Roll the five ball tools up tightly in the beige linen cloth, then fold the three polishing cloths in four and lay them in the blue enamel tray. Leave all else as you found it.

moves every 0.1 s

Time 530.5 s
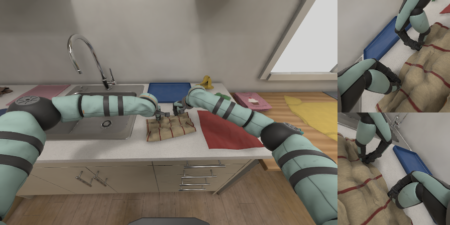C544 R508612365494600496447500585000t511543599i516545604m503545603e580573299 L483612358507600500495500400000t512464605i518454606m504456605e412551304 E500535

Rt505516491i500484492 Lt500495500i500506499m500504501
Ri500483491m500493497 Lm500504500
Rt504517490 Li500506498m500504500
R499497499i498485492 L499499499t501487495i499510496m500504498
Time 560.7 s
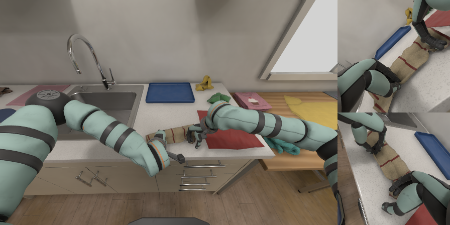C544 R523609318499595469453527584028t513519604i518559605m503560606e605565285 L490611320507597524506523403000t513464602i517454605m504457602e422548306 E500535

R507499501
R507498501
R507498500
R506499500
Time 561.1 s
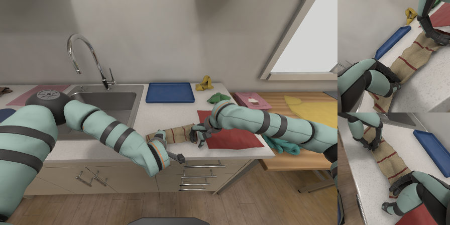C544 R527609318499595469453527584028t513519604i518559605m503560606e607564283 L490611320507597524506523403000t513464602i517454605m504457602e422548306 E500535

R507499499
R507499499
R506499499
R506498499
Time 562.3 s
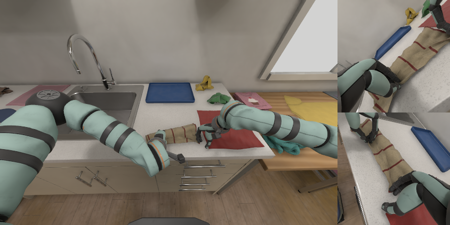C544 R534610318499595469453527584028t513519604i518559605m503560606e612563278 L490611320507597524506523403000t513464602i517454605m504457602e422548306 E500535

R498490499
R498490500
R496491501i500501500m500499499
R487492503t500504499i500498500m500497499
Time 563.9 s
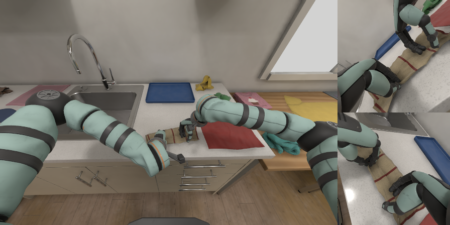C544 R515608324499595469453527584024t513521604i518558605m503557605e597564292 L490611320507597524506523403000t513464602i517454605m504457602e422548306 E500535

R500501496
R501500496
R501500496
R501500495
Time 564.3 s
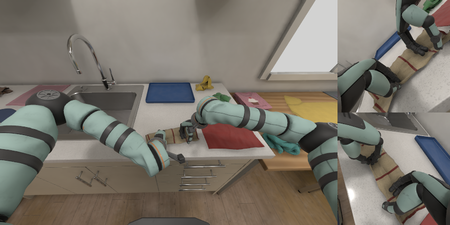C544 R516609323499595469453527584024t513521604i518558605m503557605e597564291 L490611320507597524506523403000t513464602i517454605m504457602e422548306 E500535

R501500495
hold
Rm501500500
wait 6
Rm499501500
hold
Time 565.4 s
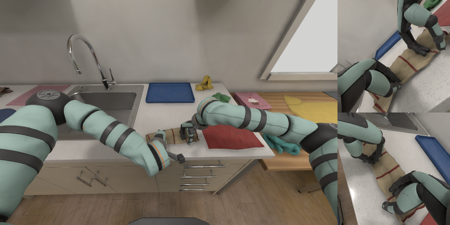C544 R516609322499595469453527584025t513521604i518558605m504558605e598565291 L490611320507597524506523403000t513464602i517454605m504457602e422548306 E500535

hold
hold
R500498499 L500499497
R500496499 L500499496t503479490i499517492m500504499
R499495499 L500498495t501492497i500507497m500498501
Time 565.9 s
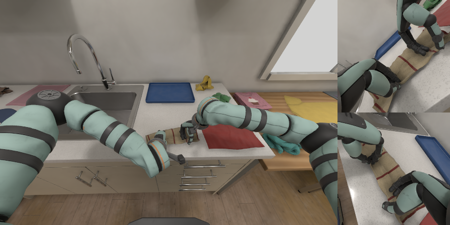C544 R516608322499595469453527584025t513521604i518558605m503558605e598564291 L490611319507597524506523403000t513464603i518454605m504457603e422548306 E500535

R499495499 L500498495t500504501i500498500m499494502
R499495499m500499500 L500499495t500512502i500492500m499490502
R500495499 L500498495t500509502i500495500m499494502
R501494499501500501500 L500494495499500499500t500510501i500493500m500493501
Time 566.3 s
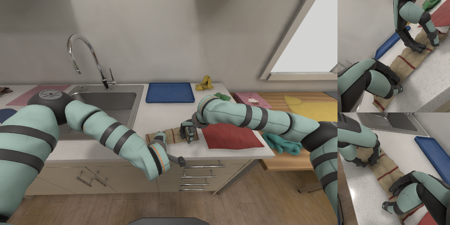C544 R516607322499595469453527584024t513521604i518558605m503558605e598563291 L491611318507597524506523403010t513472604i518449605m503449605e423548306 E500535

R502491499501501503500 L500490496498500498500t500503500i500497500m500498500
R503490499501501504500 L499489497498500497500t500504500i500496500m500497500
R503491499501501504500e506503495 L499489497498500497500t500502500
R502491500502501503500e505503496 L499489497497501498500t500503500i500498500m500497500
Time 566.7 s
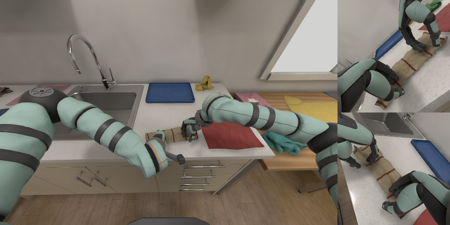C544 R517603322493595471453523585024t513521604i518558605m503557605e601563289 L491607316510597520507520402019t513476604i518445605m503445605e421545306 E500535

R504491500502500503500 L498489497497501498500
R508493502502500503500 L492491496496500497500i500499500
R512496504501500503500 L486493495494499496500
R514497505501501503500 L484494495494499495500
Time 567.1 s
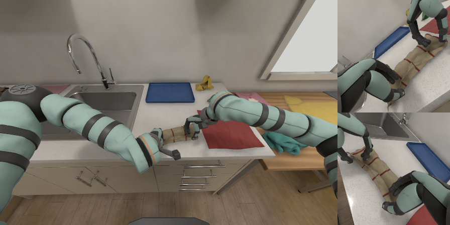C544 R521601323489596473452518586024t513521604i518558605m503557605e605563285 L487603315515598514507513401022t513478604i518443605m503443605e413543304 E500535

R514497505502501503500 L483495495494500495500
R514497506502500503500 L483494494494500496500
R514497506502500502500 L483494495494500496500
R514497505502500502500 L484495495494500496500
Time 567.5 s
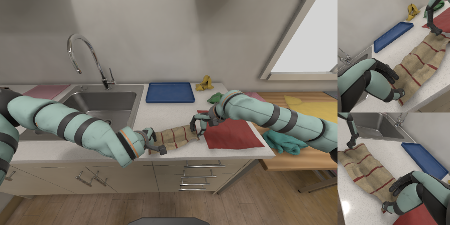C544 R527600326484596476452514586024t513521604i518558605m503557605e610563280 L480601313522598504508503400022t513478604i518443605m503443605e401543298 E500535

R514497505502500503500 L484495495494499496500t500501500i500499500m500499500
R514497505502501503500 L484494495494499496500
R514497505502501503500 L485494495494500496500
R508497503 L491497496
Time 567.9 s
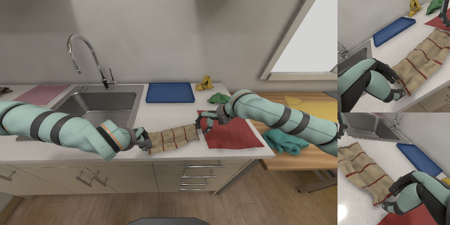C544 R533599329480596479452509587024t513521604i518558605m503557605e614563275 L474599311528596495508493401024t513479604i518442605m503442605e390541291 E500535

L497498499499500499500
hold
hold
R492498501501500500500t500498500i500502500m500503500 L504499505500500501500t500503500i500497500m500497500
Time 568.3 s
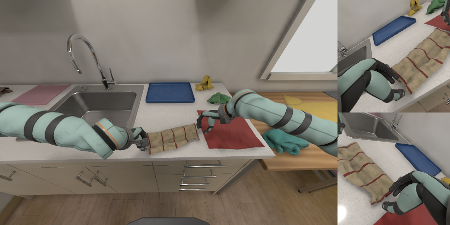C544 R534599330480596479452509587024t513521604i518558605m503557605e614564275 L473599311529596494508492401024t513479604i518442605m503442605e389541290 E500535

R485498503t500497500i500503500m500504500 L509499510501500501500
R484499504502500499500t500495500i500505500m500505500 L511499512501500501500t500505500i500495500m500495500
R484499504t500497500i500502500m500502500 L511498513501500501500t500503500i500498500m500498500
R484498504501500500500t500495500i500505500m500505500 L512498513501500501500t500506500i500495500m500495500
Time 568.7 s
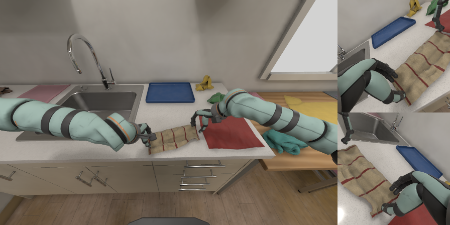C544 R527599332480596481452507587033t513517604i518562605m503562605e610565280 L477599316527596495508493401032t512483604i518438605m503438605e394542294 E500535

R484498504502500500500t500498500i500502500m500502500 L512498512502500501500t500503500i500498500m500498500
R483498503t500494500i500506500m500506500 L511498512502500501500t500506500i500494500m500494500
R483498503502500500500t500498500i500502500m500502500 L511498513t500502500i500498500m500498500e512499507
R484498504502500500500t500493500i500507500m500507500 L511498513501500501500t500507500i500493500m500494500
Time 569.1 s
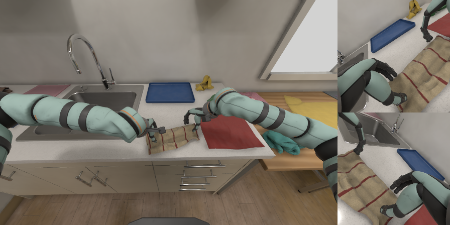C544 R520599334480597483452505587042t513512604i518567605m503567605e604566285 L483599323525597497509494401042t512488604i518433605m503433605e400542298 E500535

R484498504502500499500t500498500i500502500m500502500 L511498512502500501500t500502500i500498500m500498500
R483498503t500493500i500506500m500506500 L511499512502500501500t500507500i500494500m500493500
R485499503502500500500i500505500m500505500 L511499512i500495500
R490502501 L508502507
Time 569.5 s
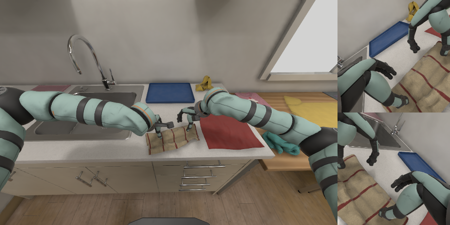C544 R513600337481597486452504587054t513506604i518573606m503573605e599567290 L488600329523597498509496400054t512494604i518427605m503427606e406542301 E500535

R494505499 L504505502501500500500
R497507498501500500500 L502507500
R497507498 L503507500501500500500
R497507498501500501500 L503507500
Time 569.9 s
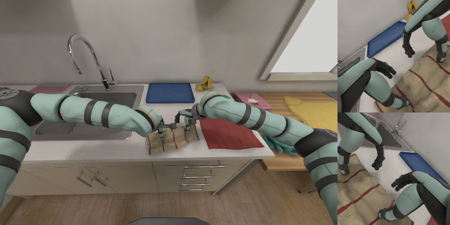C544 R511603337481597487452503588057t513505604i518575605m503575605e597570290 L489603330523597499509497400058t512496604i518425605m503425605e408545302 E500535

R497507498 L502507500501500500500
R498506498501500500500 L501506499
R500505499 L501505499501500501500
R500505499 L500505499
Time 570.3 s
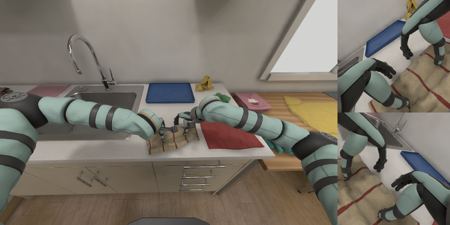C544 R510606336481597488452501588057t513505604i518575605m503575605e597572289 L490606330522597500509498400058t512496604i518425605m503425605e410548303 E500535

R500506499501500500500e499511498 L500505498501500500500
R499505499e499510498 L500506498
R499505498 L500506499i500501500
R500505499 L499505499501500500500
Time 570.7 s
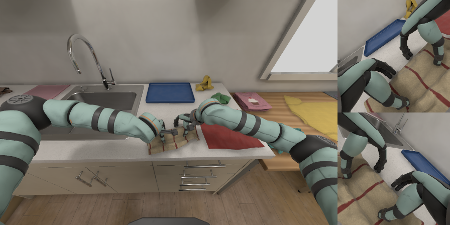C544 R510609336481597489452501588057t513505604i518575605m503575605e597575288 L491609330522597501509499400058t512496604i518425605m503425605e410550303 E500535

R500505499501500501500 L499504499
L500502499
hold
hold
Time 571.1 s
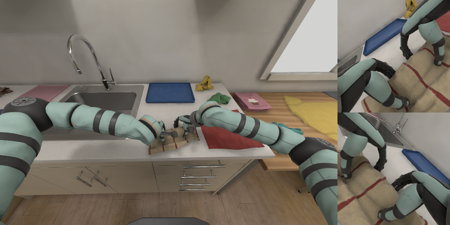C544 R510611336480597489452500588057t513504604i518575605m503575605e597577288 L490611330522597502508500400058t512496604i518426605m503425605e410551303 E500535

hold
hold
hold
hold
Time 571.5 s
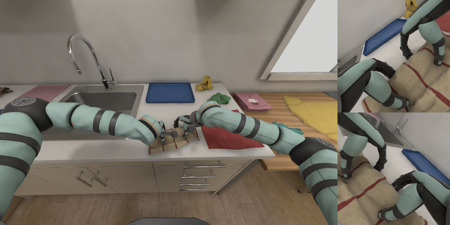C544 R510611336480597489452500588057t513504604i518575605m503575605e597577288 L490611330522597502508500400058t512496604i518426605m503425605e410551303 E500535

hold
Rt500502500m501500500 Lt501497500i500502500m501501500
R500499499t500506500i500498500m501498500 Lt501495500i499503500
Rt500503500m500498500 Li500503500m500502499
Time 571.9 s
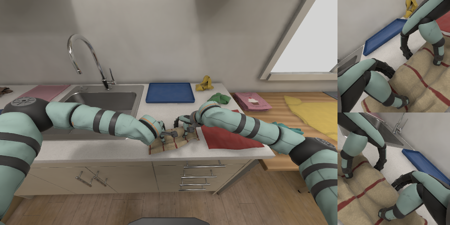C544 R510611336480597489452500588054t513507604i518574605m504574605e597577288 L490611330522597502508500400053t513493604i518428605m504426605e410551303 E500535

Rt500502500i500499500m500499500 Lt500496500i500504500m500502500
R500499498t500504500i500498500m500498500 L500499498t500496500m500503500
Li500504500
Rt500504500i500497500 Lt500496500
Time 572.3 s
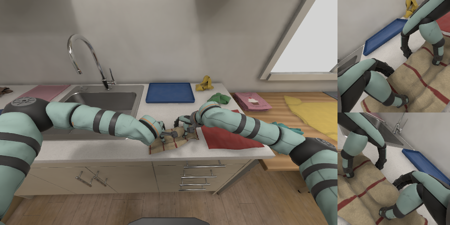C544 R511611336480597489452500588051t513509604i518573605m504572605e597577288 L490611330522597502509500400051t513492604i518428605m504429605e410551303 E500535

Rt500504500m500499500 Lm500501500
R499499499m500499500 Lt500496500i500505500
Lm500501500
Rt500504500m500499500
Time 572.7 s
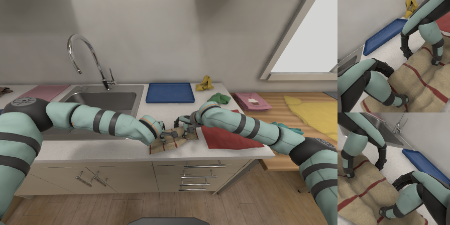C544 R510611336480597489452500588049t513509604i518572605m504571605e597577288 L490611330522597502509500400049t513491604i518429605m504430605e410551303 E500535

R500499499t500504500i500497500 Lt500496500m500501500
Rm500499500
hold
hold
hold
hold
L500499498
Rt500504500m500499500
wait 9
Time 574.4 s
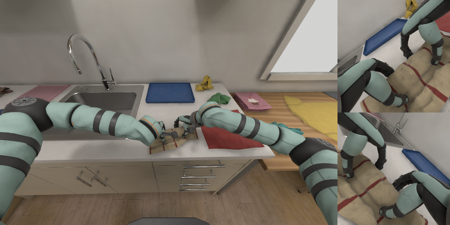C544 R510611336480597489452500588049t513510605i518572605m504571605e597577288 L491611330522597502509500400049t513491604i518429605m504430605e410551303 E500535

R500497499 L500497499
R500495499 L500495499
R499494499 L500494499t500496500
R499494499t500504500m500498500 L500494499t500496500i500504500m500501500
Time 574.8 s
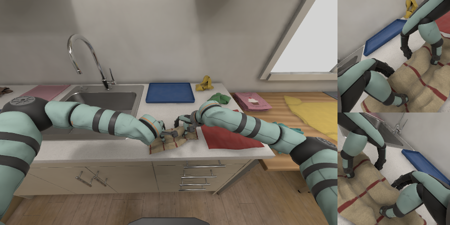C544 R510610336480597489452500588046t513511605i518570605m504571605e597576288 L491610330522597502509500400046t513490605i518431605m504430605e410550303 E500535

R500494499t500504500i500498500 L499494499t500496500m500502500
R500494499i500498500m500497500 L499494500t500496500i500503500
R499494499t500503500i500497500 L500494500i500503500m500502500
R499494499t500503500i500497500m500497500 L500494499t500497500i500503500m500503500
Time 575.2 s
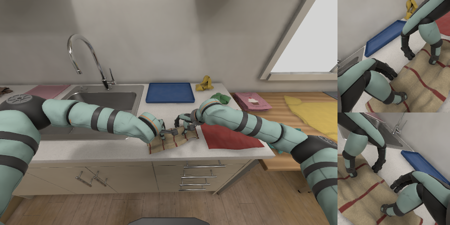C544 R510608336480597489452500588040t513515605i518567605m504568605e597575288 L491608330522597502508500400039t513486605i518435605m504432605e410549303 E500535

R500494499i500497500 L499494498t500497500i500503500
R500494499t500503500i500497500m500497500 L499494499m500503500
Rt500503500i500495500m500495500 Lt499497500i500503500m500503500
Ri500495500m500495500 Lt499499500i500502500
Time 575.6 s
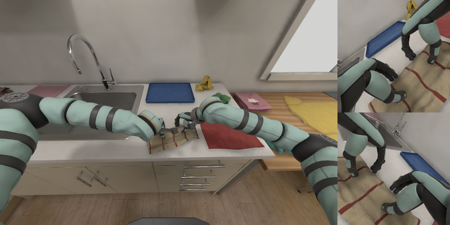C544 R510606336480597489452500588032t513518605i518563605m504564605e597574289 L490606330522597502508500400033t513483605i518438605m504436605e409548303 E500535

Ri500495500m500495500 Lt499497500i500503500m500505500
Rt500504499i500498499m500499499 Lm500501500
Rt500498500i500501500m499500500 Lt500501500i500499500m500501500
R500497499m500501500 L500497499
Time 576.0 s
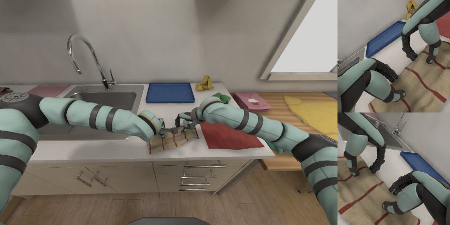C544 R510606336480597489452500588026t513521604i518559605m503560605e597574289 L490606330522597502508500400028t512481605i518441605m504439605e409548303 E500535

R500495499 L499496499
R500495499t500496500i500503500m500503500 L499495499t500503500i500497500m500498500
R500495499t500499500i500501500m500501500 L500495498t500501500i500499500m500499500
R500495499t500496500i500504500m500504500 L500495499t500504500i500496500m500496500
